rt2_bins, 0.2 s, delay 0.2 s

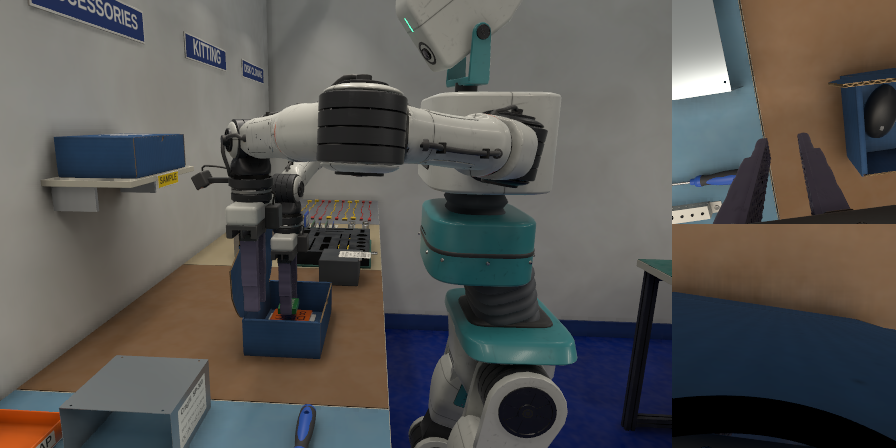R 424 -35 51, -1 0 -100, 0 -100 0, 60. L 432 228 162, 0 -1 -100, 0 -100 1, 30. Base. Camera 244 946 449, 8 -97 -21, -100 -8 1

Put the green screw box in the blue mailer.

0 128 128 127 128 128 128 141 128 128 128 128 128 128 195 128 128 128
